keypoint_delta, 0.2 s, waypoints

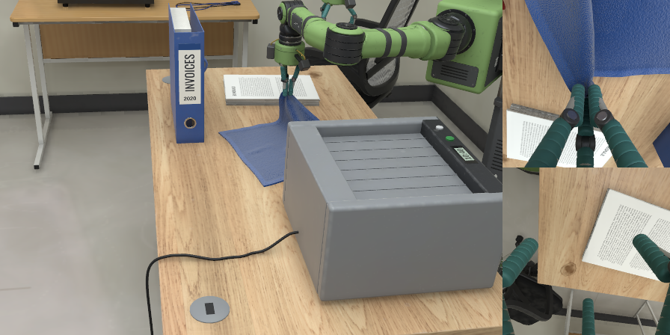R 274 614 2018, 0 100 0, -58 0 -81, 102. L 129 723 1777, 1 100 0, -63 1 -78, 6. Camera 839, 2 48 88, 100 -4 0

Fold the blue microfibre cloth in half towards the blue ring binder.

R500500500503500504497500496 L459495490507500492492500510
